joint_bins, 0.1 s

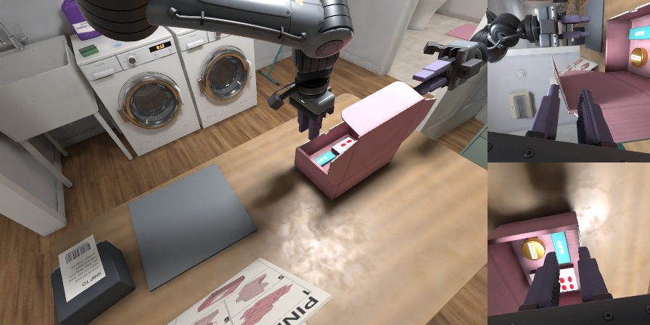R joints 54 29 -94 101 -67 -33 62, 332 -78 1004, 0 10 -100, -100 -4 0, 25. L joints 38 47 -73 69 -43 59 89, 422 163 1089, -7 -99 -15, 23 13 -97, 25. Torso joints 786. Base. Camera 658 -411 1418, -60 26 -76, 49 87 -9

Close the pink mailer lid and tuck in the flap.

129 146 134 134 137 141 113 69 141 130 116 130 125 122 112 67 128 128 128 128
